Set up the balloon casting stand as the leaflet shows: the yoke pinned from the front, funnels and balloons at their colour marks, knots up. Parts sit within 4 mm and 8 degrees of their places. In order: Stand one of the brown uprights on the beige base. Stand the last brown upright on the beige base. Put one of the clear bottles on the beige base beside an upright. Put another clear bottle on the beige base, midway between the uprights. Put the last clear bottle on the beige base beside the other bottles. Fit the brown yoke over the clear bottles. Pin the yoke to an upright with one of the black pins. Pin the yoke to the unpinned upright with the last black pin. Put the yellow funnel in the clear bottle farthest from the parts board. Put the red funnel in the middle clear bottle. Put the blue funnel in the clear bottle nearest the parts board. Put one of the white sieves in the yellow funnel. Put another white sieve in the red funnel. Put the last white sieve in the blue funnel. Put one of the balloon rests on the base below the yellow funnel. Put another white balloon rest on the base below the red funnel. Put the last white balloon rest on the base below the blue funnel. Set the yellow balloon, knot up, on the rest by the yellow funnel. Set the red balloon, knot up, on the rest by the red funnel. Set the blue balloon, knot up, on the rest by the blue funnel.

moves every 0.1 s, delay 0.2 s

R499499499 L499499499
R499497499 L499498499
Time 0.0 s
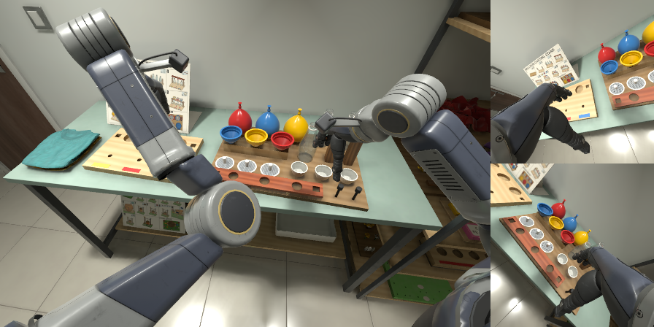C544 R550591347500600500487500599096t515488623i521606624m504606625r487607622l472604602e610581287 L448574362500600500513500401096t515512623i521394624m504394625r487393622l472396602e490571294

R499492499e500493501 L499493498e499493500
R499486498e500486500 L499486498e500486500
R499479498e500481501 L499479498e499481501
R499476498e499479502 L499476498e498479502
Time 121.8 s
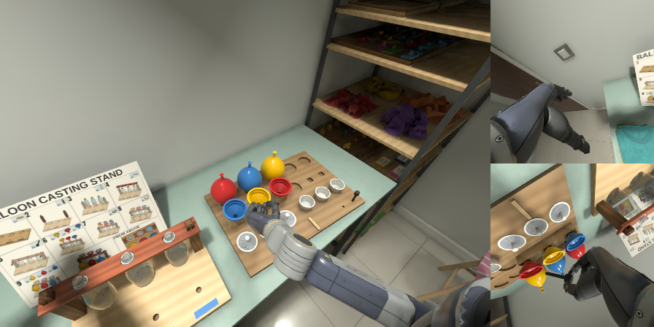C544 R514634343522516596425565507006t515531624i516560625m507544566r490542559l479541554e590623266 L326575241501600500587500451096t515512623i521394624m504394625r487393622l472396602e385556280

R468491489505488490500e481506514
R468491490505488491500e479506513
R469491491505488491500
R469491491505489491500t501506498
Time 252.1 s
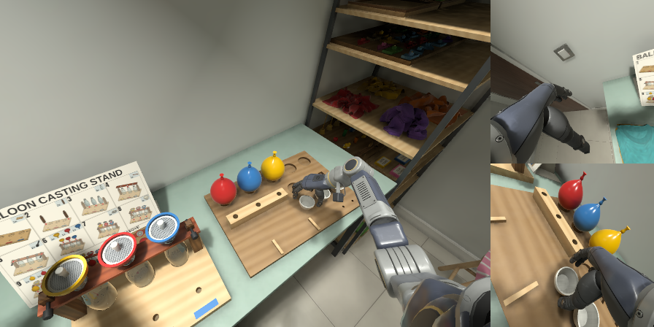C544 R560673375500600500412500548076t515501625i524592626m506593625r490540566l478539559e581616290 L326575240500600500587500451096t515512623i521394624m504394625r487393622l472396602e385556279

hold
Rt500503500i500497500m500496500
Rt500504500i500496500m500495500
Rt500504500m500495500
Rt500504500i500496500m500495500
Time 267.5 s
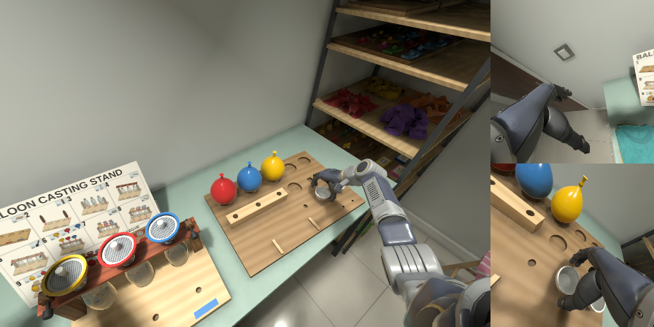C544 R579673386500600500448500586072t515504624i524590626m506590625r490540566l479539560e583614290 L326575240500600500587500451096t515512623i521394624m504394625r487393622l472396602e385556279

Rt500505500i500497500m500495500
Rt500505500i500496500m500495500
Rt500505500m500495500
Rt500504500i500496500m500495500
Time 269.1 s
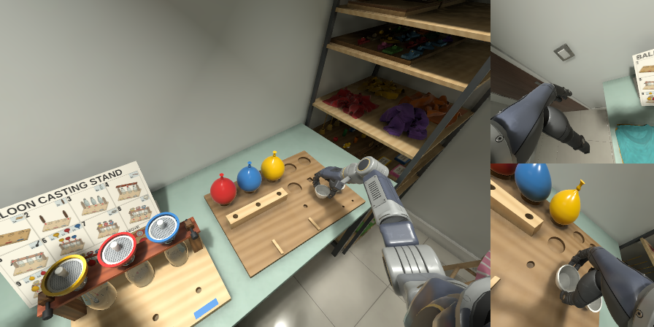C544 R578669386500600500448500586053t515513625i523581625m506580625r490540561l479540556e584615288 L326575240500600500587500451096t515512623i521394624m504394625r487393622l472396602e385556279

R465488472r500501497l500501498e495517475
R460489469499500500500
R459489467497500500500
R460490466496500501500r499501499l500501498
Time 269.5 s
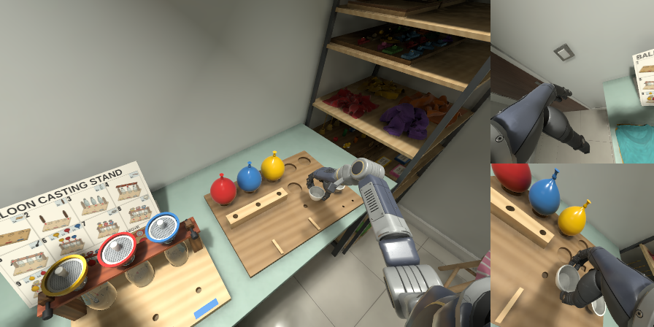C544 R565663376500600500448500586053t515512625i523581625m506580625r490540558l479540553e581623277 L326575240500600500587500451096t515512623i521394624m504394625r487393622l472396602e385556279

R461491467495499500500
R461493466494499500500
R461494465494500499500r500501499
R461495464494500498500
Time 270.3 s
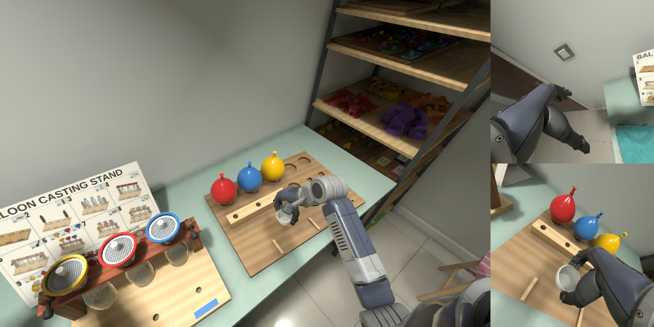C544 R530657345503599487448513584053t515512625i523581625m506580625r490542556l478542551e568632264 L326575240501600500587500451096t515512623i521394624m504394625r487393622l472396602e385556280

R466502459498499497500
R466503459500499497500
R465504459501499497500
R464504460503499498500
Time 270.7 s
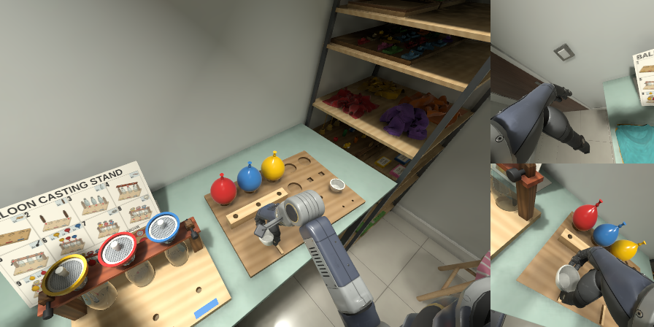C544 R514658328508598483449518584053t515512625i523581625m506580625r490542556l478542551e559635253 L326575240500600500587500451096t515512623i521394624m504394625r487393622l472396602e385556280

R464504461504499499500
R461503465504500500500e482497469
R458502470505500501500e496498488
R460500479504499502500e519503527
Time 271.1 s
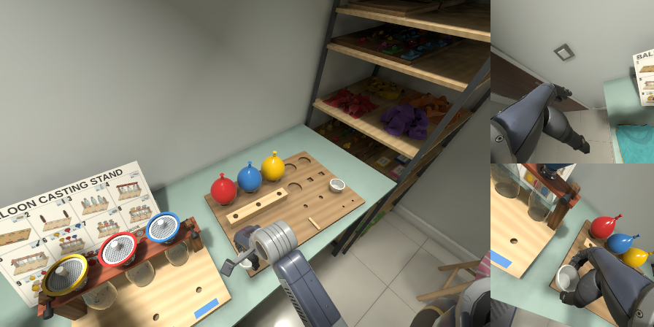C544 R498659311511599488448516584053t516512625i523581625m506580625r490542556l478542551e549635238 L326575241500600500587500451096t515512623i521394624m504394625r487393622l472396602e386556280

R464499486503499503500e532502565
R467500490503500503500e524496579
R457496488503500504500e502490575
R455496486503500504500e482488558
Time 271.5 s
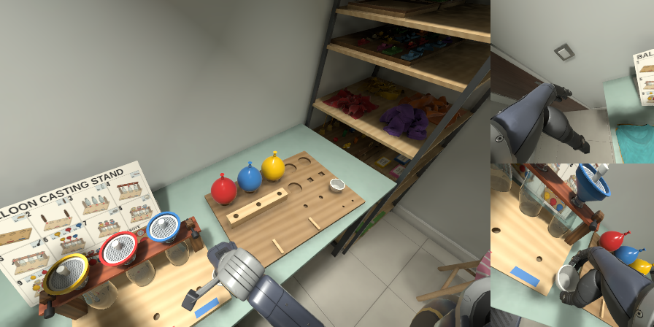C544 R481660304508599494447509585053t516512625i523581625m506580625r490542556l478542551e558635259 L326575241501600500587500451096t515512623i521394624m504394625r487393622l472396602e386557280

R453498481503500504500e471488542
R452500476502500504500e464488531
R454501474501500504500e460487522
R458503474501500503500e460487515
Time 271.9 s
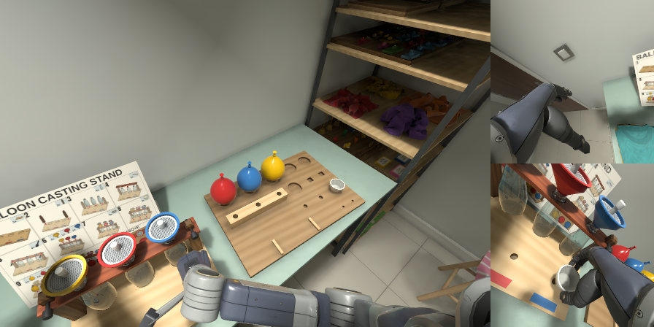C544 R460659297503600499447503585053t516512625i523581625m506580625r490542556l478542551e546629279 L326575240501600500587500451096t515512623i521394624m504394625r487393622l472396602e386556279

R465504477
R472505480
R481506486
R489506491500499501500
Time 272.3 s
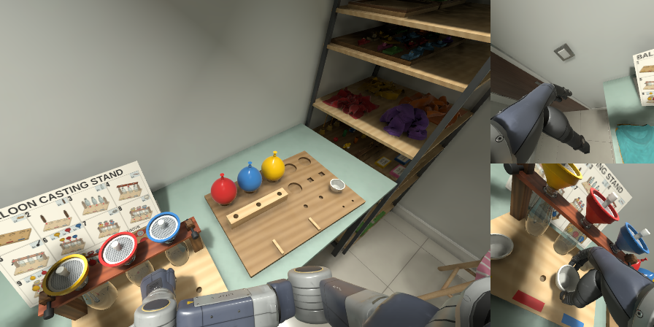C544 R443661287501600500447500585053t516512625i523581625m506580625r490542556l478542551e530624284 L326575241500600500587500451096t515512623i521394624m504394625r487393622l472396602e386556280

R496507495
R500507498
R501505499
R502504500
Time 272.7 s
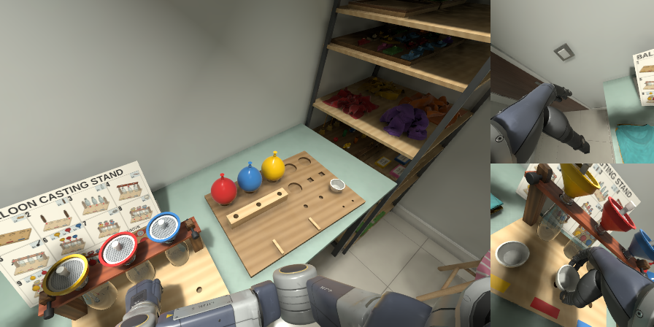C544 R438664284500600500447500585053t516512625i523581625m506580625r490542556l478542551e528624283 L326575241501600500587500451096t515512623i521394624m504394625r487393622l472396602e386556280

hold
R501500499
hold
hold
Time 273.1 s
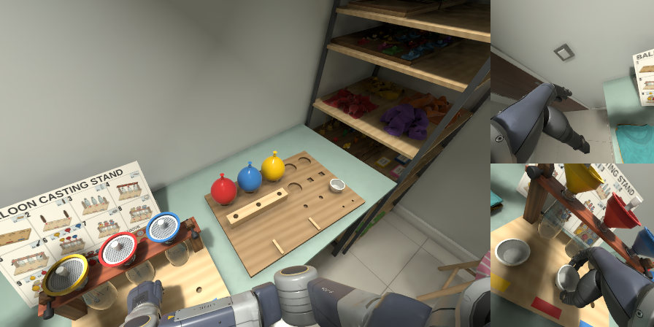C544 R438666283500600500447500585053t516512625i523581625m506580625r490542556l478542551e528624282 L326575241501600500587500451096t515512623i521394624m504394625r487393622l472396602e386556280

hold
R502502498502500501500
R503504497503500502500
R503505497504500501500
R503506498503500501500
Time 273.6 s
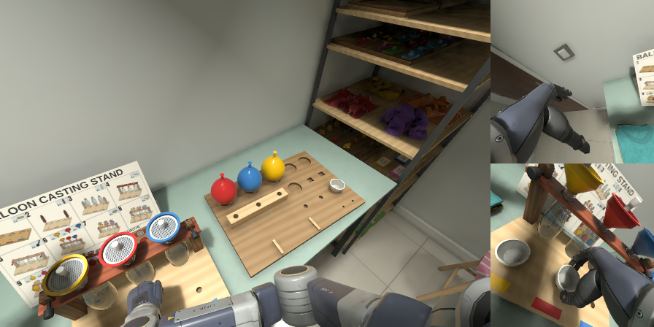C544 R438667283499600502447498585053t516512625i523581625m506580625r490542556l478542551e529625282 L326575241501600500587500451096t515512623i521394624m504394625r487393622l472396602e386556280

R502507499
R501507499
R501504499501500500500
Rt500516498i500493500m500492498r500501500
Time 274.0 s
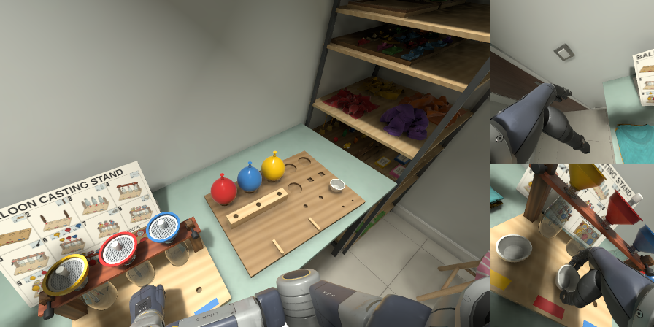C544 R438669283498600505447495585053t516512625i523581625m506580625r490542556l478542551e530626281 L326575241501600500587500451096t515512623i521394624m504394625r487393622l472396602e386556280

hold
hold
R501502500
R501504500
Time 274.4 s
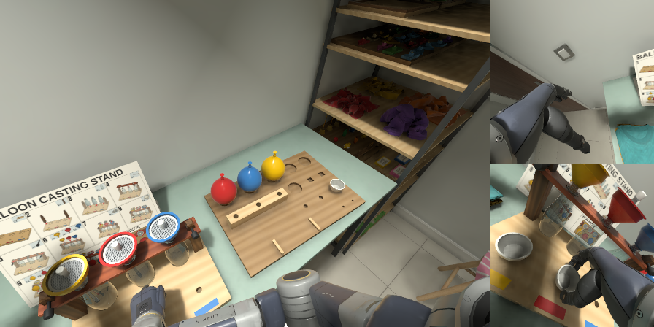C544 R439670283498600506447494584053t515513625i524581626m506580625r490543556l478542551e530626281 L326575241501600500587500451096t515512623i521394624m504394625r487393622l472396602e386556280

R501505499
R501505499
hold
hold
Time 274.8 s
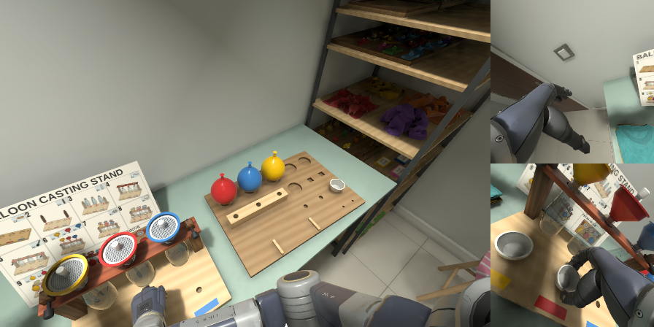C544 R438672283498600506447494584053t515513625i524581626m506580625r490543556l478542551e530626280 L326575241501600500587500451096t515512623i521394624m504394625r487393622l472396602e386556280

hold
Rt500512499i499495500m500494499
Rt500504500i500498500m500498500
Rt500499500i500501500m500501500
Rt500498500i500502500m500502500
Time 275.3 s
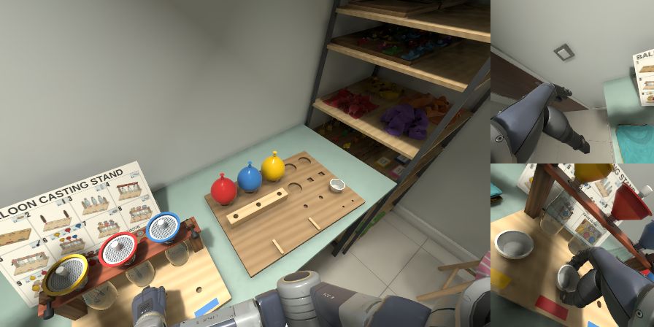C544 R438673283498600506447494584054t515512625i524581626m506580625r490543556l478542551e530626280 L326575241501600500587500451096t515512623i521394624m504394625r487393622l472396602e386556280

Rt500497500i500503500m500503500
Rt500496500i500504500m500504500
Rt500491500i500509500m500510500r500499502l501498502
Rr500498506l501498505
Rr500499504l501498505
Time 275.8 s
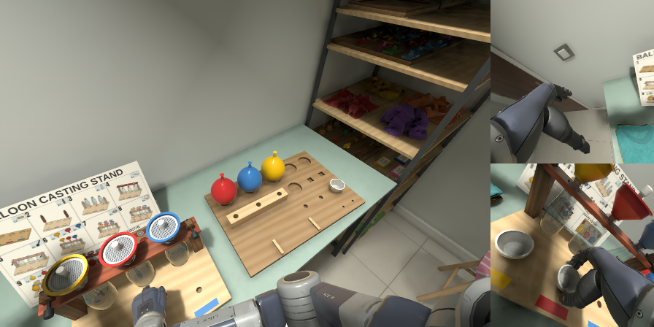C544 R438673283498600506447494584063t515508625i524586626m506585625r490543556l478542551e530626280 L326575241501600500587500451096t515512623i521394624m504394625r487393622l472396602e386556280

Rl500499502
Rr500500502l500500502
Rl500500502
Rr500500502
R501498499r500500502l500500502
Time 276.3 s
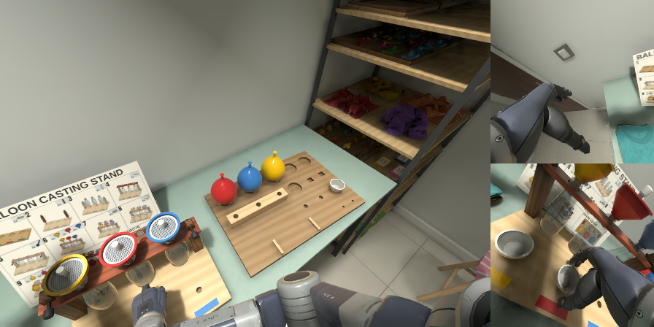C544 R438673283498600506447494584076t515501625i524592626m506592625r490541563l479539557e530626280 L326575241501600500587500451096t515512623i521394624m504394625r487393622l472396602e386556280

R501496499r500500502
R501491499l500500502
R503486500r500499501e499498505
R511487504r500499501e508500505
R520490510
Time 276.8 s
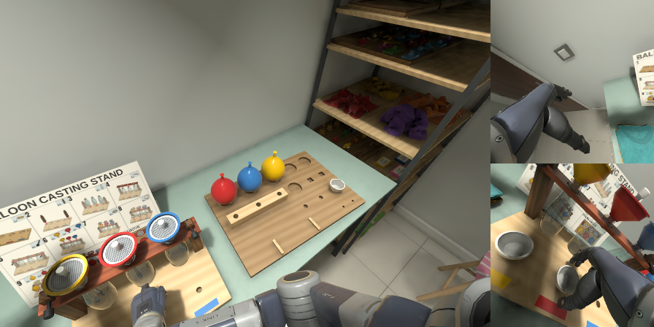C544 R439670283498600506447494584076t515501625i524592626m506592625r490541565l478539559e530626281 L326575241501600500587500451096t515512623i521394624m504394625r487393622l472396602e386556280

R531493516
R540495521
R543496524499500499500
R544497524499500498500e539511473
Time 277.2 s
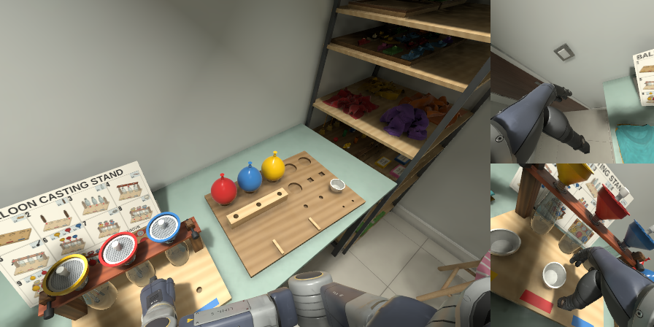C544 R449666288498600506447494584076t515501625i524592626m506592625r490540566l478539560e544630278 L326575241501600500587500451096t515512623i521394624m504394625r487393622l472396602e386556280

R544497524499501497500e531511459
R543497524498503497500e515512433
R544497525498505497500e496507420
R546498525497506496500e486500436
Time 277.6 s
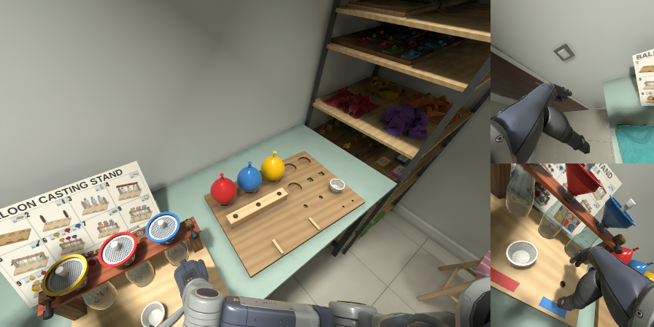C544 R467664299500600503447498585076t515501625i524592626m506592625r490540566l478539560e556635256 L326575240501600500587500451096t515512623i521394624m504394625r487393622l472396602e385556280

R547500525497506496500e487497463
R547500527496507497500e491499483
R547500526496508497500
R547500526496508497500
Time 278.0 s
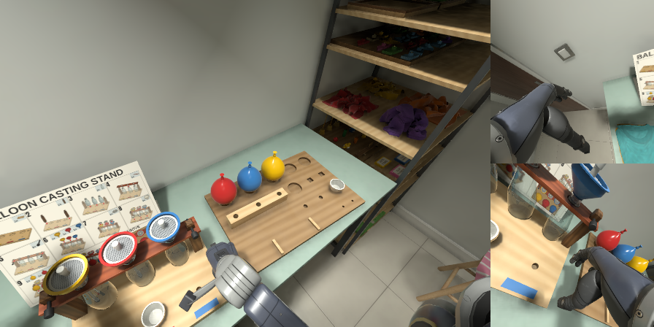C544 R487664311505600498455504589076t515501625i524592626m506592625r490540566l478539560e551635237 L326576241501600500587500451096t515512623i521394624m504394625r487393622l472396602e386557280

R546500525495508498500
R546500526496509499500
R545500528497509500500
R544499529497509501500
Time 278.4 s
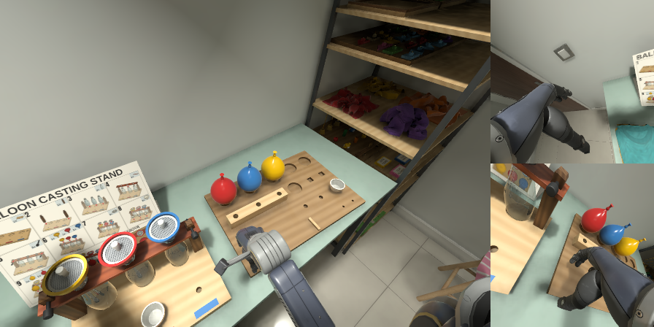C544 R507664322507599490467512594076t515501625i524592626m506592625r490540566l478539560e550635240 L326575241501600500587500451096t515512623i521394624m504394625r487393622l472396602e386556280

R543496531498510501500
R542495533499510501500
R540493534500509501500
R539492534502509501500
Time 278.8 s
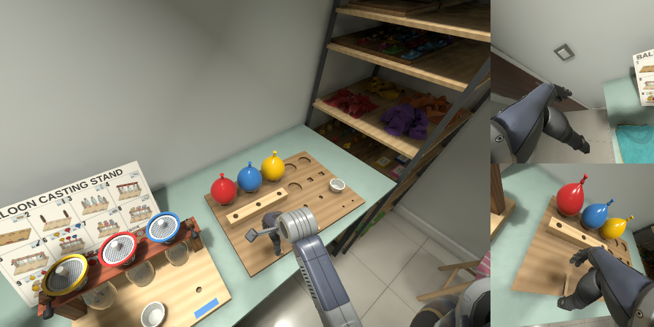C544 R526663335504599485481516597076t515501625i524592626m506592625r490540566l478539560e556636251 L326575241501600500587500451096t515512623i521394624m504394625r487393622l472396602e385556280

R538492535503510501500
R537493535503510500500e520493526
R538494535504509500500
R539495535505509500500
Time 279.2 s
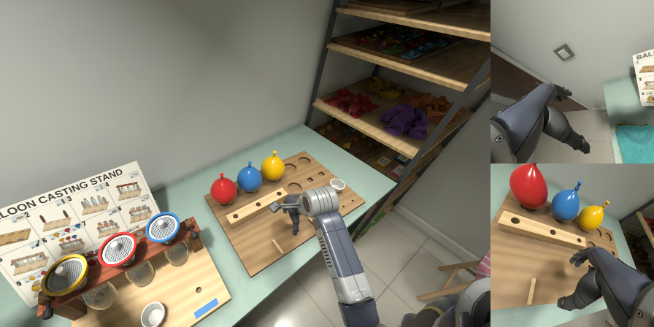C544 R542660351501599487495513599076t515501625i524592626m506592625r490540566l478539560e564633263 L326575240501600500587500451096t515512623i521394624m504394625r487393622l472396602e385556280

R539497534505509500500
R539498533505509500500
R539499532505509500500
R540501532504509499500
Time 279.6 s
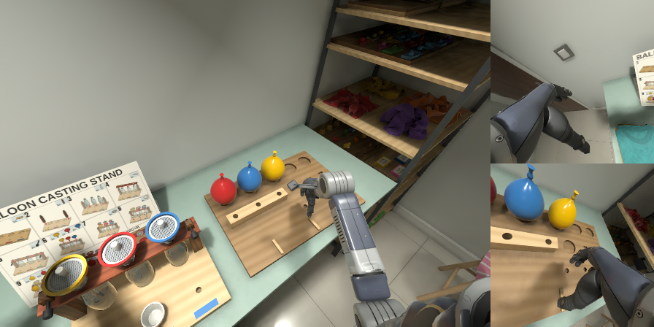C544 R559659366499600493508507599076t515501625i524592626m506592625r490540566l478539560e570630272 L326575240501600500587500451096t515512623i521394624m504394625r487393622l472396602e385556279

R540503532504508499500
R540503532504507499500e514484522
R540504531503507499500e514481524
R539505529502507499500e512480525
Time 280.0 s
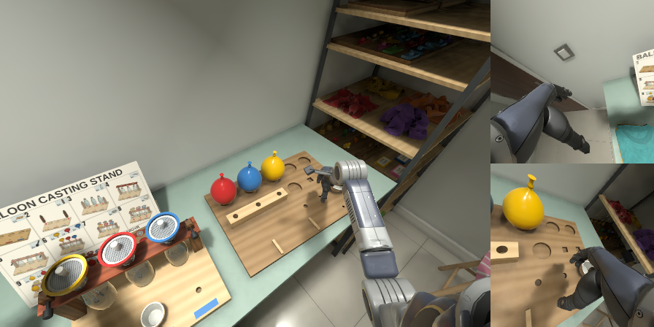C544 R576659381499600498521502598076t515501625i524592626m506592625r490540566l478539560e576624281 L326575240501600500587500451096t515512623i521394624m504394625r487393622l472396602e385556279

R533506525501505500500
R527505519501504500500
R520505514501503499500
R513505509500502499500
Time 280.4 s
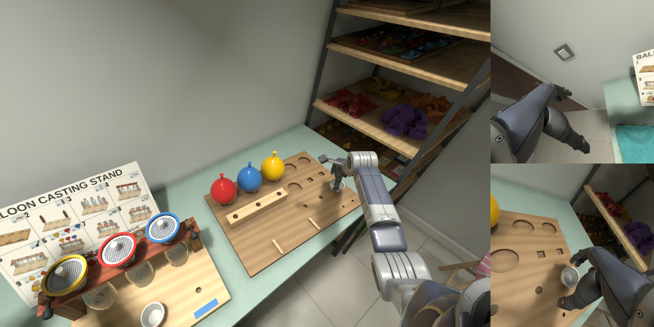C544 R592662393499600500530501596076t515501625i524592626m506592625r490540566l478539560e580615291 L326575240500600500587500451096t515512623i521394624m504394625r487393622l472396602e385556279

R508505505
R504506501
R501505500
R500504499
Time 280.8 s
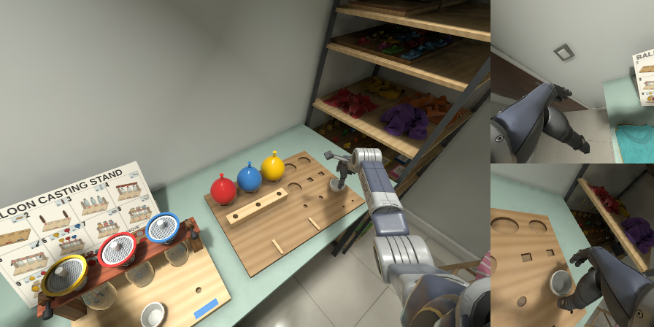C544 R597664397500600499532501595076t515501625i524592626m506592625r490540566l478539560e580612295 L326575240500600500587500451096t515512623i521394624m504394625r487393622l472396602e385556279

R500502499
hold
hold
hold
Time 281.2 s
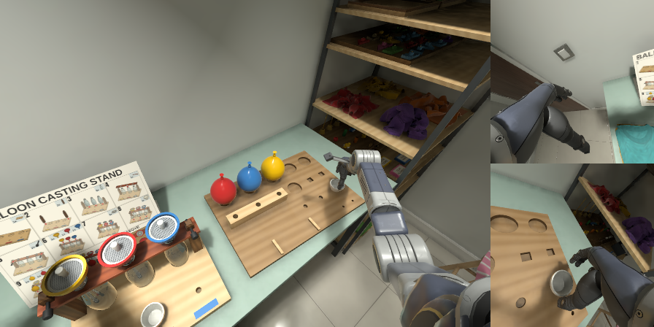C544 R597666397500600500532500595076t515501625i524592626m506592625r490540566l478539560e580612295 L326575240500600500587500451096t515512623i521394624m504394625r487393622l472396602e385556279

hold
R501508498
R501516498
R501518498
R501514499
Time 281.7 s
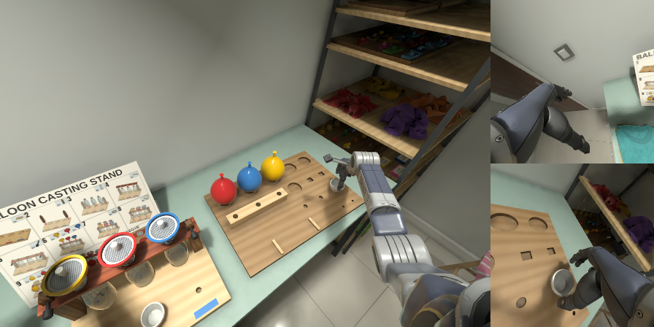C544 R597670397500600500532500595076t515501625i524592626m506592625r490540566l478539560e579613295 L326575240500600500587500451096t515512623i521394624m504394625r487393622l472396602e385556279

R501508499
hold
R500499499
hold
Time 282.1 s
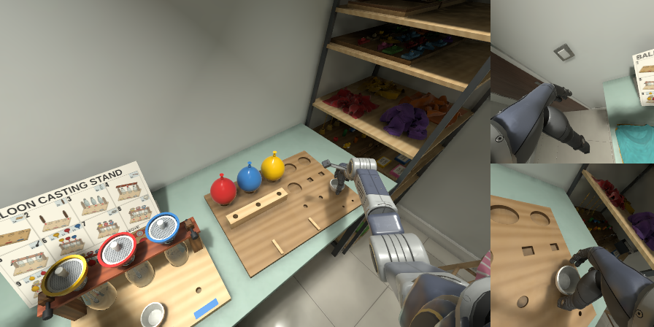C544 R598674397500600500532500595076t515501625i524592626m506592625r490540566l478539560e579612295 L326575240500600500587500451096t515512623i521394624m504394625r487393622l472396602e385556279

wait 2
Rt500504500i500498500m500495500
hold
Rt500504500m500495500
Rt500504500i500498500m500495500
Rt500504500m500495500
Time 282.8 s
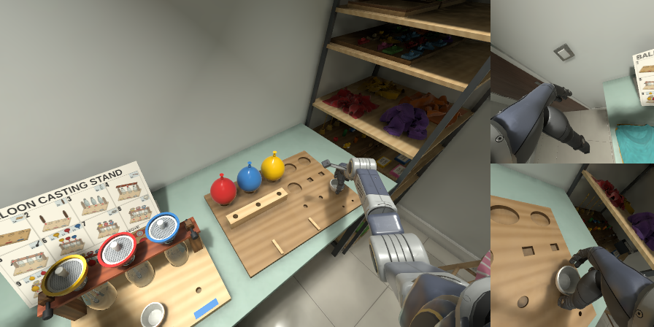C544 R598674397500600500532500595070t515504625i524590626m506588625r490540566l478539560e578612295 L326575240500600500587500451096t515512623i521394624m504394625r487393622l472396602e385556279

Rt500504500i500498500m500495500
Rt500504500i500498500m500495500
Rt500504500i500498500m500495500
Rt500504500i500498500m500495500
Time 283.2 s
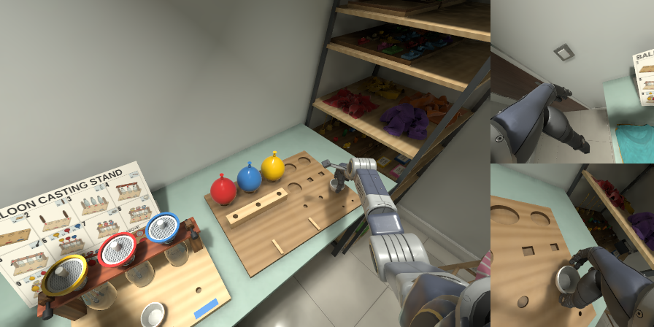C544 R598674397500600500532500595062t515508625i524588626m506582625r490540566l478539560e578612295 L326575240500600500587500451096t515512623i521394624m504394625r487393622l472396602e385556279

Rt500499500i500497500m500500499
Rm500501500
Ri500497500
Ri500497500
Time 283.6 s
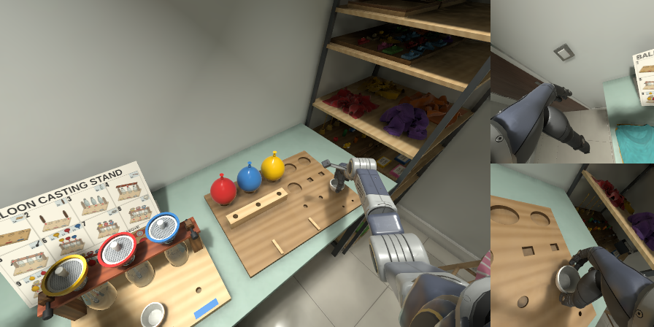C544 R598674397500600500532500595059t515509625i524585626m506580625r490540566l478539560e578612295 L326575240500600500587500451096t515512623i521394624m504394625r487393622l472396602e385556279

Ri500497500
Ri500496500
Ri500496500
Ri500495500
Ri500499500m500499500
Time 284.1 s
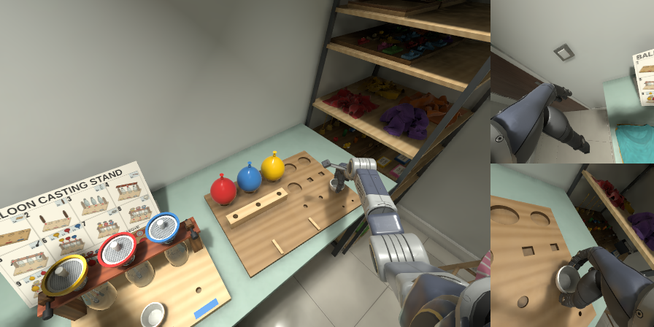C544 R598674397500600500532500595057t515508625i524580626m506581626r490540566l478539560e578612295 L326575240500600500587500451096t515512623i521394624m504394625r487393622l472396602e385556279

Rt500506500i500498499m500496499l501500499
Rt500513500i499495499m500494499r500500497l501500497
Rt501516499i499493499m500493499
Rr500500497l501500497
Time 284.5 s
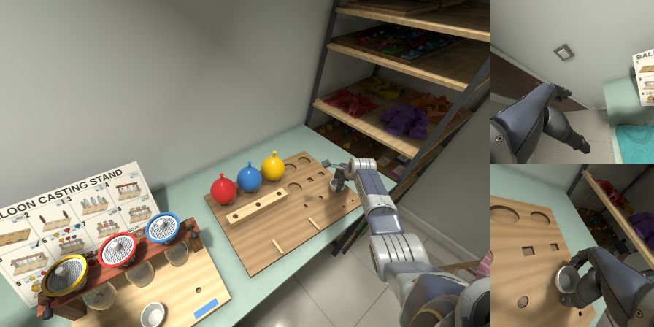C544 R598674397500600500532500595054t515509625i524579625m506579625r490540565l479539559e578612295 L326575240500600500587500451096t515512623i521394624m504394625r487393622l472396602e385556279

R501494499t501515498i499491499m500492498r500500497l501500497
R501486499
R496482495r500500497l500500498
R489484488r500501497l500500498
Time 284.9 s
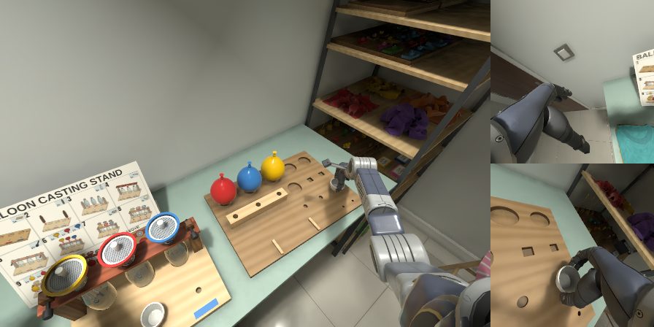C544 R598671397500600500532500595053t515510624i524578625m506578625r490540561l479539555e579613295 L326575240500600500587500451096t515512623i521394624m504394625r487393622l472396602e385556279

R480486479500498500500
R470487471500497501500r500501498l500501498
R465488465499497501500
R463489463497496501500
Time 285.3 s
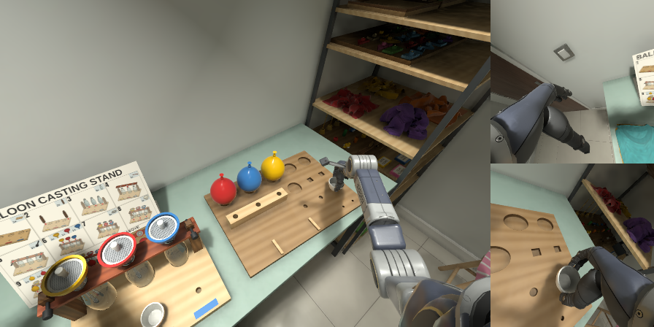C544 R589664389500600500530500595053t515510624i524578625m506578625r491541558l479539553e577620286 L326575240500600500587500451096t515512623i521394624m504394625r487393622l472396602e385556279

R462489464496495501500r499501499l500501499e491514478
R461490464495495501500e491511481
R462491464494495501500e490510484
R461492464493494501500r500501499l500501499
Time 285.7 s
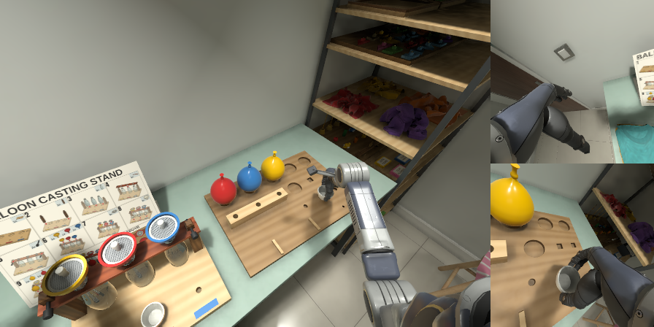C544 R572660373499600496524504597053t515510624i524578625m506578625r490542557l478541551e572628275 L326575240500600500587500451096t515512623i521394624m504394625r487393622l472396602e385556279

R460494464493494501500
R459496465493494500500
R460497465494494500500
R459499464495494499500
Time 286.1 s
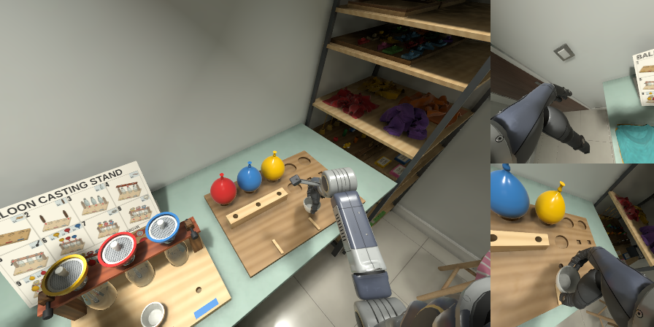C544 R555656358500599487516513598053t515510624i524578625m506578625r490543556l478542551e567631268 L326575240500600500587500451096t515512623i521394624m504394625r487393622l472396602e385556279

R460501463496494499500
R461502462498494499500
R463502461499494499500
R465502459500494499500
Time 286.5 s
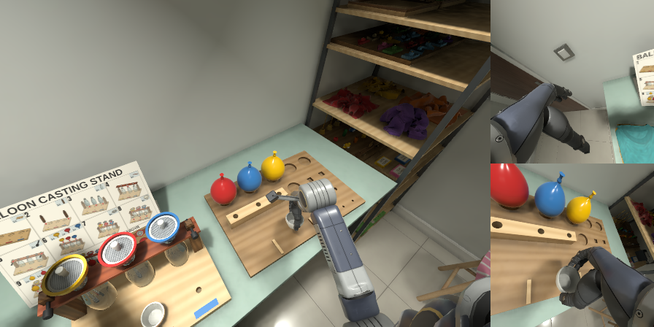C544 R537657342503598482507518598053t515510624i524578625m506578625r490543556l478542551e560635259 L326575240500600500587500451096t515512623i521394624m504394625r487393622l472396602e385556279

R466501458502494499500
R466500458504494500500
R464500460505494500500
R460501463505494501500e487494462
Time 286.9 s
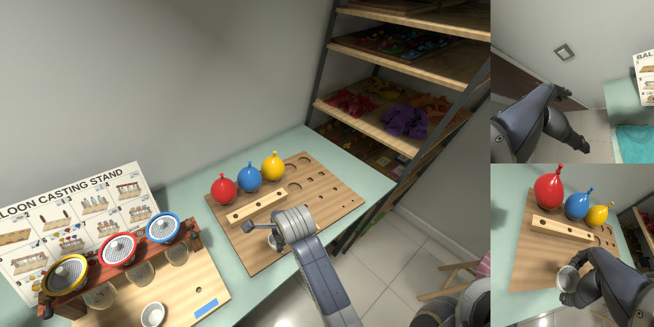C544 R521657324505599486499514599053t515510624i524578625m506578625r490543556l478542551e551636242 L326575240500600500587500451096t515512623i521394624m504394625r487393622l472396602e385556280

R457501468505495502500e494494473
R455502474505495502500e501497488
R453503478505495503500e507501506
R450503481504495504500e513506529
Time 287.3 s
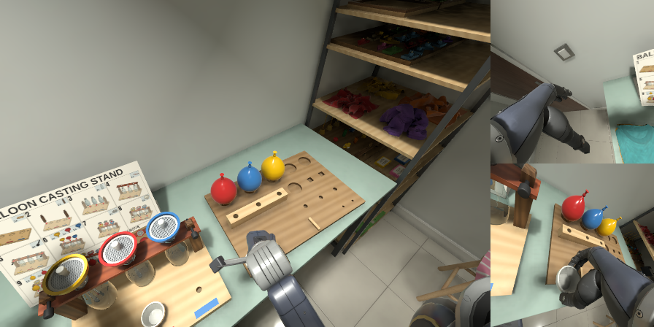C544 R502658311505600494490506599053t515510624i524578625m506578625r490543556l478542551e549634231 L326575241501600500587500451096t515512623i521394624m504394625r487393622l472396602e386556280

R455503484503495503500e521508561
R467505489501497502500e521503579
R473504492500498502500
R476503494500498501500
